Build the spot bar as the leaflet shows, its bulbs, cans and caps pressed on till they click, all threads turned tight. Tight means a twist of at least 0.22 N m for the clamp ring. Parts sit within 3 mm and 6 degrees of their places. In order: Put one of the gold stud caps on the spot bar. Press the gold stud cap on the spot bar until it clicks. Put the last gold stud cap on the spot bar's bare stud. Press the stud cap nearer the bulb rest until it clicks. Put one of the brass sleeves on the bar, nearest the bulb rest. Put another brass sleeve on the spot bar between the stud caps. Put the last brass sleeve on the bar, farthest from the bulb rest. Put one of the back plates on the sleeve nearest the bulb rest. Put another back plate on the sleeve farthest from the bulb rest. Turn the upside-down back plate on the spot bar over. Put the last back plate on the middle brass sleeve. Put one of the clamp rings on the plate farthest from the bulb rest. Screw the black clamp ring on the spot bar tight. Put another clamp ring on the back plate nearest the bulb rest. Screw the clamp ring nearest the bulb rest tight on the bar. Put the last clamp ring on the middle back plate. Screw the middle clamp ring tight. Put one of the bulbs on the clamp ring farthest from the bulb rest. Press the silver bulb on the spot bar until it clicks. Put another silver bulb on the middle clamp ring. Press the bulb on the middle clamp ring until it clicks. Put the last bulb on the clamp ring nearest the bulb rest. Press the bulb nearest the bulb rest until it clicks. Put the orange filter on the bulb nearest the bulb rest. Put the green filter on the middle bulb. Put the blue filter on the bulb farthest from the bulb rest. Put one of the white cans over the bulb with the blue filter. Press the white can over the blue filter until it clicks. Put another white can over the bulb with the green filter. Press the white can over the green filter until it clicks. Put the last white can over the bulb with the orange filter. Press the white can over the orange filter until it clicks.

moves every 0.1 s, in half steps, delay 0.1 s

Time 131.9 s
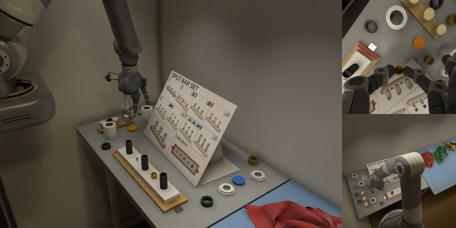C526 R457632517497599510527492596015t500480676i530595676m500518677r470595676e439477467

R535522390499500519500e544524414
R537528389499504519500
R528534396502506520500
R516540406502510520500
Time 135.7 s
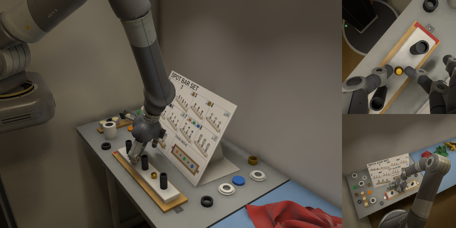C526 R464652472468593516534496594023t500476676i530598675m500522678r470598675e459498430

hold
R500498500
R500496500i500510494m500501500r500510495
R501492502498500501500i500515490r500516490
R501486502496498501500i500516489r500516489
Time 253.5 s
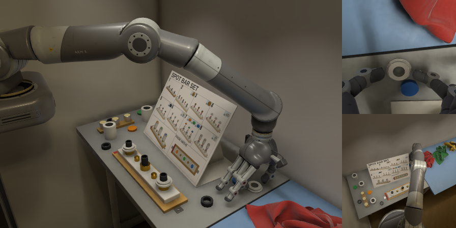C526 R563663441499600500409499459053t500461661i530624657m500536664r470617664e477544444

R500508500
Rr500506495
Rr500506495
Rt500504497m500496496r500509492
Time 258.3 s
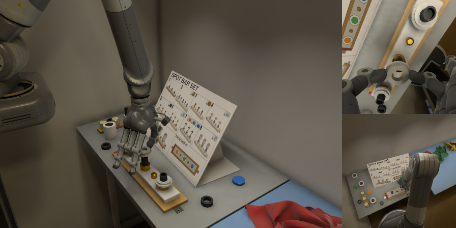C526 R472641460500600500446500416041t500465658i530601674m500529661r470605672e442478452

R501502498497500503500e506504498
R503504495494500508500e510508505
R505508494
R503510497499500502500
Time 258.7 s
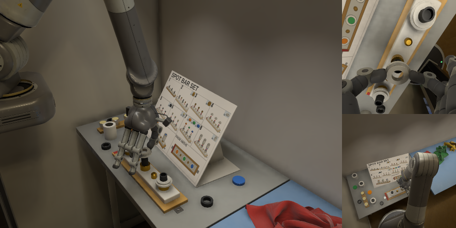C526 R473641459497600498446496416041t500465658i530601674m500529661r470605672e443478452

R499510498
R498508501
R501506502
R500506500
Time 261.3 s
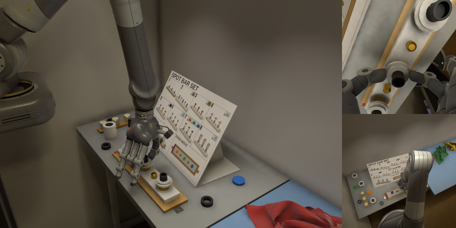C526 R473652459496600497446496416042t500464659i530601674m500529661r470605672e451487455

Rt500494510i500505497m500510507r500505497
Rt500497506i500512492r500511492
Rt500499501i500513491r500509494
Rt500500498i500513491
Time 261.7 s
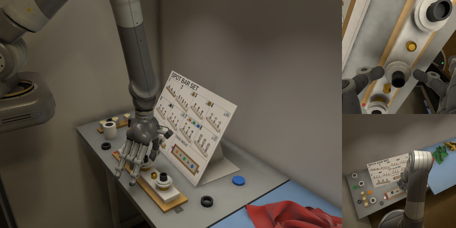C526 R473652459496600497446496416057t500459667i530608670m500539667r470611668e452487455

Ri500513490r500505496
R500496500i500510492r500507494
R500490500i500507494r500508493
R498480501r500507493
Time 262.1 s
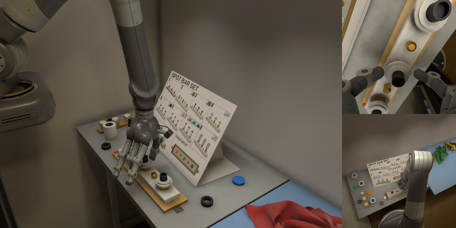C526 R473651459496600497446496416058t500458666i530622659m500540668r470618662e451486455

R498466501r500505496
R500464500
R500472500
R500484500
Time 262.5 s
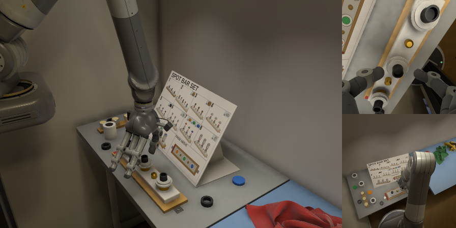C526 R473644459496600497446496416058t500459665i530624657m500540668r470625656e446482454

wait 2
R500500500
hold
Rt500498502i500499501m500501501r500499501
Rt500487508i500492506m500510506r500492506
Rt500469513i500480514m500530512r500483513
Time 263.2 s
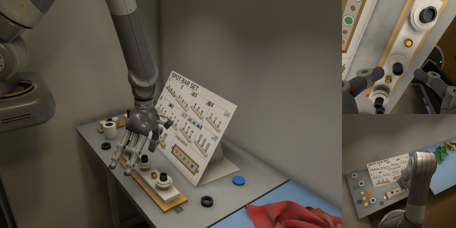C526 R473643459496600497446496416058t500458665i530624657m500540668r470624657e445480454

Rt500456510i500472518m500538510r500476516
Rt500462503i500474514m500533504r500474514
Rm500518500r500481509
Rt500490497m500512498
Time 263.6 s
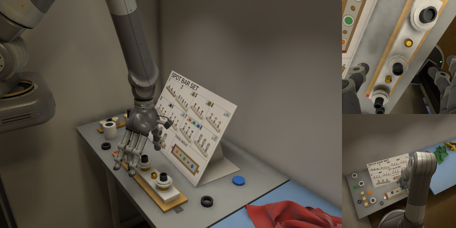C526 R473643459496600497446496416137t500418678i530598675m500578680r470601674e445480454

Rt500496499i500498501m500507499
hold
R502494499500498500500t500506500i500491501m500492500r500491501
R503482497500494500500t500512500i500487501m500488500r500487501
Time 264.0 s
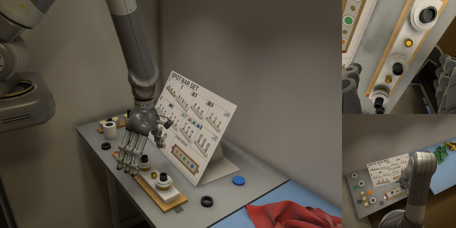C526 R473643459496600497446496416152t500408676i530591678m500590678r470591678e445480454

R507472494500488500500t500511500i500488500m500489500r500488500e480482483
R514466490500476500500t500509499i500490499m500490499r500490499e478482475
R523470485500464500500t500507499i500490499m500489499r500490499e483486471
R530486481500454500500t500507500i500489500m500489500r500489500e499498469
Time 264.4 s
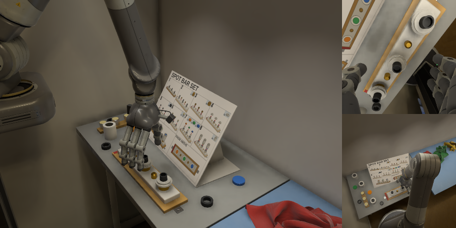C526 R474637458497600497455496411133t500420676i530576678m500576678r470576678e441477450

R535496477500450500500t500507500i500488500m500488500r500488500
R535500477502450499500t500507500i500487500m500487500r500488500
R535500477502450499500t500508500i500488500m500488500r500488500
R535500475500450500500t500508499i500488500m500488500r500488500
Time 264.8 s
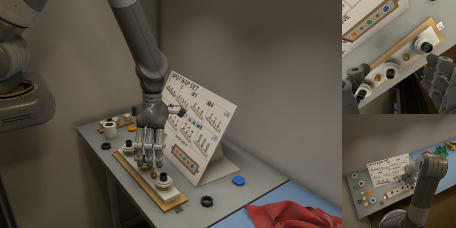C526 R482635453498600496491496400110t500428676i530562678m500561678r470562678e442477443

R535500475500450500500t500509499i500488500m500488500r500488500
R535500475502448499500t500510500i500488500m500488500r500488500
R535500475502448499500t500511500i500488500m500488500r500488500e508514454
R535500475502450499500t500511500i500488500m500489500r500488500e508516456
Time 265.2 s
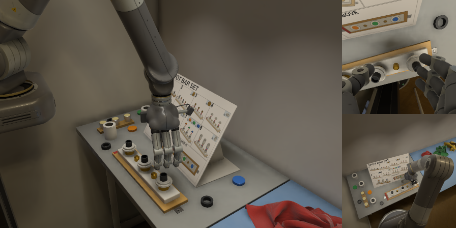C526 R489635447499600497531497405086t500438676i530547678m500547678r470548678e444480436

R535500475502450499500t500511500i500495500m500495500r500495500e507516460
R535500475500450500500t500512500i500495500m500495500r500495500e507518460
R537500477500450500500t500512500
R535500477502450499500t500512500m500498500
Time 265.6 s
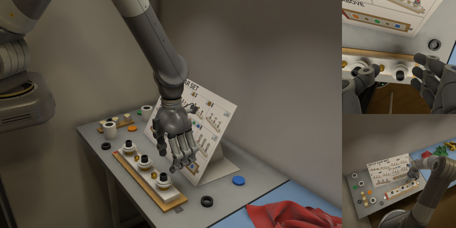C526 R497635442501600497565498424065t500450676i530538678m500538678r470538678e445484426

R535500475502448499500t500502500i500498500m500498500r500498500
R535500475500448500500t500502500i500499500m500499500r500499500
R536500475500450500500t500501500
R535500477500450500500t500506499i500498499m500498499r500498499
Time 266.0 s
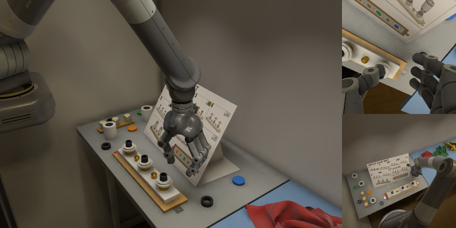C526 R505635436501600499589498455054t500458676i530535678m500535678r470535678e447488418

R535504475500450500500t500501500i500500501m500501500r500499500
R535510475501448502500t500504500i500499500m500499500r500498500e512534461
R535522477501448502500t500501500i500501500m500501500r500501500e516544462
R536540475500450500500m500501500r500501500
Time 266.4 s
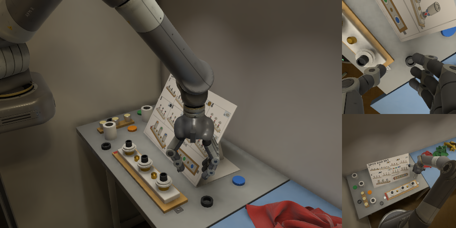C526 R513636431500600499600500493051t500461676i530535678m500535678r470534678e449495410

R533552478500452500500i500501500
R528556481500454500500
R523550485500462500500
R514534490499476498500
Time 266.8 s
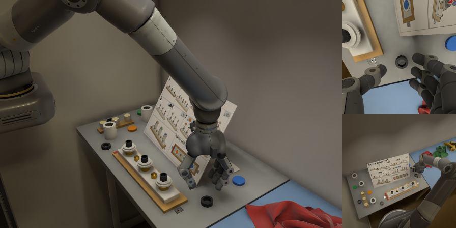C526 R520647426500600500595500531050t500462676i530535678m500535678r470535678e455507404

R507518496499488498500
hold
R500500500500498500500
hold
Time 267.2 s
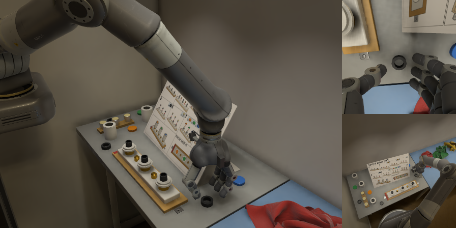C526 R522652425500600500591500542050t500462676i530535678m500535678r470535678e457512403

hold
R500506500
R500516500
R500528500
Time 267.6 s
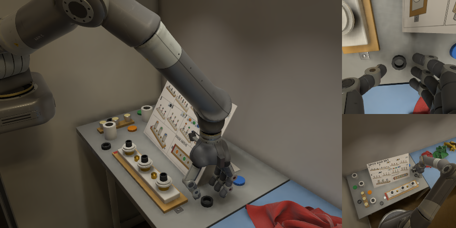C526 R522652425500600500590500543050t500462676i530535678m500535678r470535678e457512403

R500536500
R500530500
R500520500
R500508500
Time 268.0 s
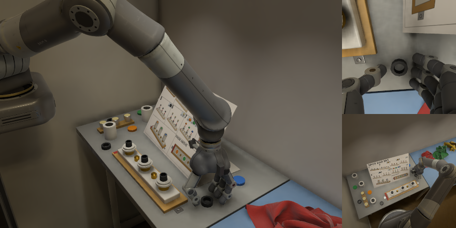C526 R522659425499600500591501542050t500462676i530535678m500535678r470535678e459517403

hold
R501500502
Rt500504500i500496500m500496500r500496500
R500500500t500512500i500488500m500488500r500489500
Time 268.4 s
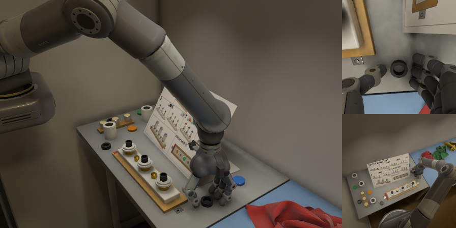C526 R522660425500600500590500543050t500462676i530535678m500535678r470535678e460518404

Rr500489500
Rt500502500i500499500m500499500r500499500
Rt500503498i500500499m500499499r500500499
Rt500506497i500499499m500497498r500499499
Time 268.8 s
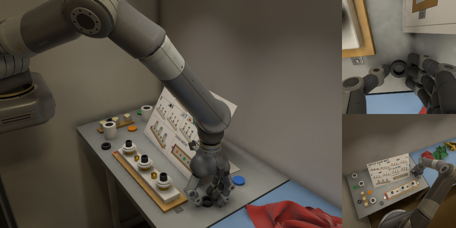C526 R522660425500600500590500543037t500469676i530527678m500529678r470527678e460518404

Rt500507498m500495499
Rt500506499i500497500m500494499r500497500
hold
Rt500505499i500498500m500492498r500498500
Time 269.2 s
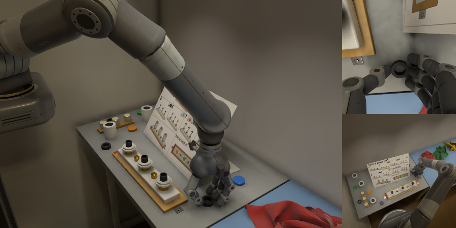C526 R522660425500600500590500543034t500472675i530525677m500530678r470525677e460518404

Rr500498500
R500498500t500506499i500498500m500491498
R500488500
R500472500r500499500e490484495
R498446501500498500500r500499500e479466492
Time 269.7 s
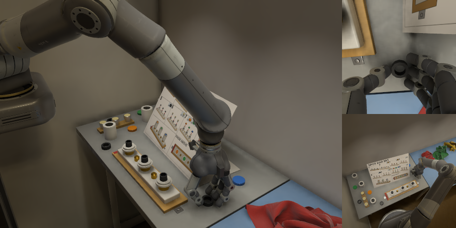C526 R522659425500600500590500543034t500472675i530523677m500529678r470523677e460517404

R496424501500492500500i500499500m500490498e471450494
R487412504500472500500t500506499r500499500e462442492
R477414507500450500500
R463430509501426502500
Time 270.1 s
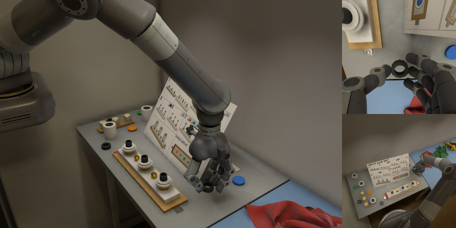C526 R521644425500600500586500552034t500472675i530522677m500529678r470522677e453507402

R454452513501406502500
R448476515501396502500t500507498i500499500m500490498r500499500e466478477
R446492516501394502500e472490475
R444500516500392500500e474494476
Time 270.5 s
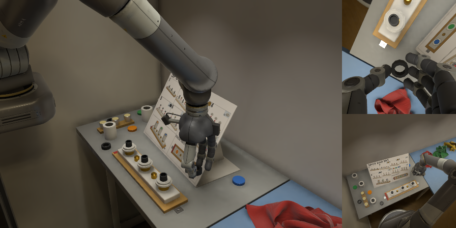C526 R511633428500600500534500594034t500472676i530521677m500529678r470521677e444497398

R444502516500392500500e475492480
R444500516500394500500e476492482
R446502516501396502500e479494483
R452506514501402502500e483498486
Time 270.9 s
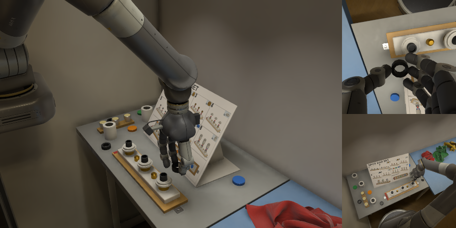C526 R499633432501600500454500589033t500473676i530521677m500529679r470521677e438495394

R460512512500412500500e490504486
R472516510500436500500e499508490
R483518505501462502500t500507498i500499500m500489497r500499500e505510494
R492512502501484502500e504506499
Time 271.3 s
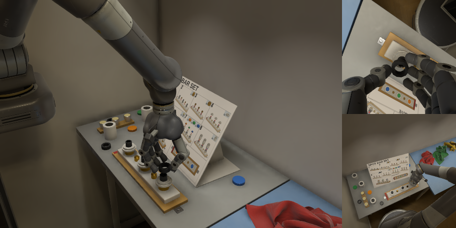C526 R490635434500600500409500542033t500473675i530521677m500529679r470521677e435496391

Re502502499
hold
hold
hold
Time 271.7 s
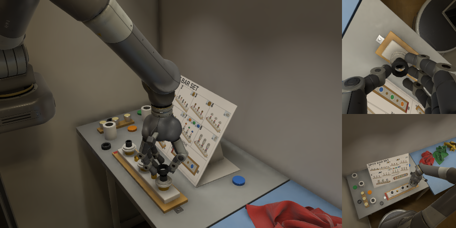C526 R489636435500600500406500535032t500473675i530520677m500529679r470520677e436496391

R501504502499500502500
R501508504500498506500
R503510503
R502510501
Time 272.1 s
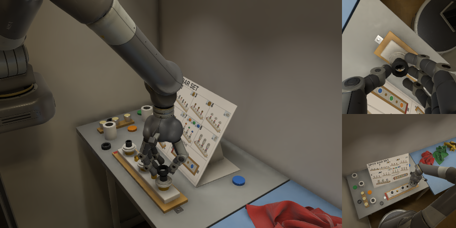C526 R489638435497600500406497535032t500473675i530520677m500529679r470520677e437498391

R500510500
R500508500
R500506500
R500504500
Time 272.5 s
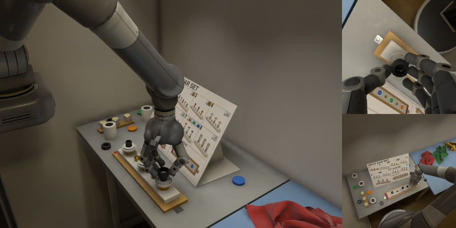C526 R490640435497600500406497535032t500473675i530520677m500529679r470520677e439499391

R500504500
R500504500
R500506500
R498508501
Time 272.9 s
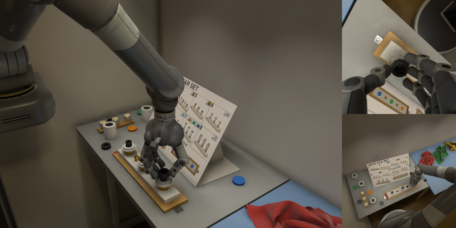C526 R490641435497600500406497535032t500473675i530520677m500529679r470520677e440500391

R498510501
R500506500
hold
hold
R500500500500530500500e499502498
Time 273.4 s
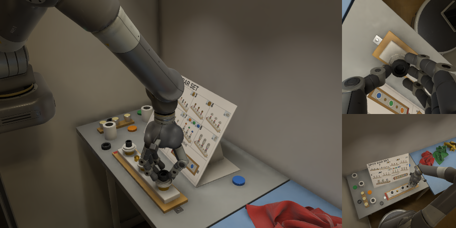C526 R489642435497600500406497535032t500473675i530520677m500528678r470520677e440501391

R499500498500562500500t500511497i500498499m500487496r500498499
R499500498500586500500t500512497r500497499e510464547
R498502499498602501500i500498499m500486496e519438594
R498500499498608501500t500511497e515448587
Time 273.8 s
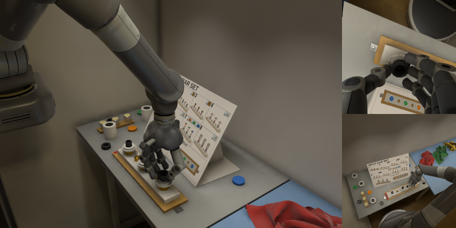C526 R490642435497600502428497570032t500474675i530519676m500528678r470519676e441498395

R497498497500608500500t500510497m500487497r500500501
R497500497502606499500t500509497m500488497r500501500
R498500499500606500500t500507498i500501500m500490497r500502500
R496500501500608500500t500505499i500502501
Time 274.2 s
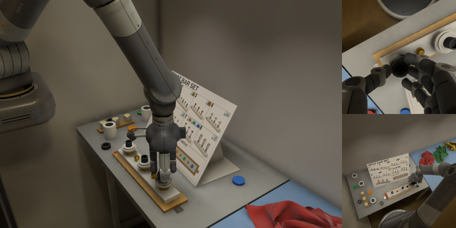C526 R489642434499600503503497600032t500474676i530518676m500529679r470518677e443489409

R496500501500610500500r500502501
R496500501500612500500t500507498m500488497r500501500
R496500501500612500500
R496500501500610500500
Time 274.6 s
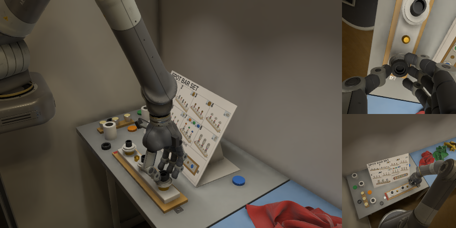C526 R489642434502600503577497564032t500473676i530519677m500528678r470520677e444485419

R497500503500610500500
R497500503500612500500
R497500505500612500500
R499500504500610500500
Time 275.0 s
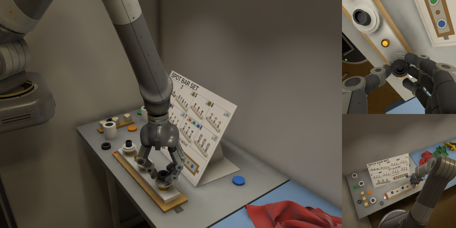C526 R488642434503600501598497483032t500473676i530520677m500528679r470520676e446483431

R499500504500610500500
R501500504500610500500
R501502504500610500500
R501500504500612500500
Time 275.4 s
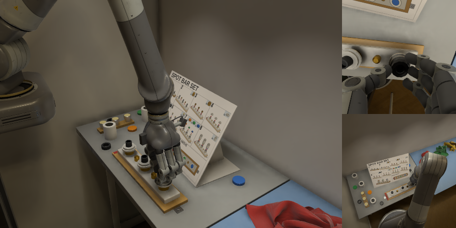C526 R488643435502600498551497414032t500473676i530520677m500528679r470520676e448483443

R503500503498612501500e506506548
R503502503498610501500
R502500501500610500500
R502500501500610500500
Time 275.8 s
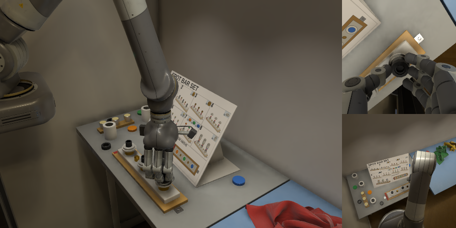C526 R488643436500600497468497405032t500473676i530520677m500528679r470520676e449484453

R504502499500610500500
R504502499498610501500
R502500499498610501500
R501500498500612500500
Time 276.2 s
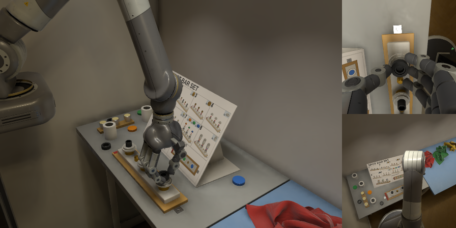C526 R489643435497600498407497463032t500473676i530520677m500528679r470520676e451488465

R501502498500612500500e505522540
R501500498500610500500
R499500498500610500500t500506498m500490497
R499502498498592501500t500502499m500496499e505534559
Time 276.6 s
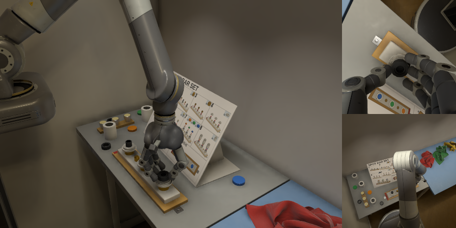C526 R490643435497600501412497547032t500473676i530520677m500528679r470520676e452493475

R499502498498566501500t500499500m500501500e504546570
R498500499t500498500i500502500m500502500r500502500e499532548
R494500502500494500500t500497500i500504500m500503500r500504500e498508513
R494500500500466500500t500496500i500505500m500504500r500505500
